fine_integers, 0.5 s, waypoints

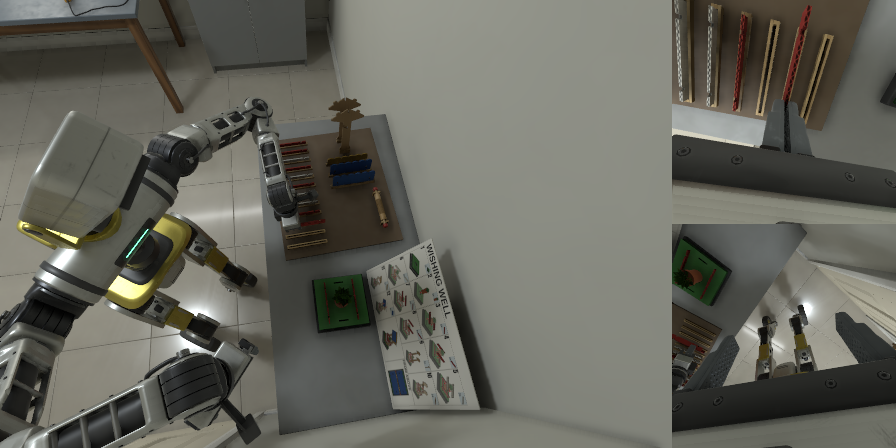R 450 -143 449, 0 0 -100, -10 -100 0, 110. L 321 303 100, 13 9 -99, 59 -81 0, 3. Base. Camera 584 -62 1123, -13 38 -92, 91 42 4
44984,-14317,44940,31340,-1496,60,11000,32145,30347,10029,-29328,-9510,-2320,273,0,0,0

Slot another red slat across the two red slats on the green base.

44993,-14329,44940,31344,-1495,53,11000,45463,18158,16218,-29564,-9032,-2303,0,-25,1,-1
